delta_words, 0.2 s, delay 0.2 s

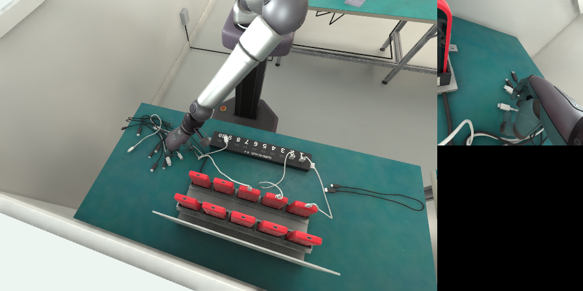R -198 730 338, -6 100 -5, -92 -8 -39, 15, tips 18 25 107, 17 66 108, 6 44 74, -10 40 66, -21 39 59. Base. Camera 754, -5 89 45, 100 6 0

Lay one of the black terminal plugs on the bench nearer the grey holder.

R left 1 up 11 tipaway 0 close 3t500503500i500500500m500500500r500500500l500500500 B500500500
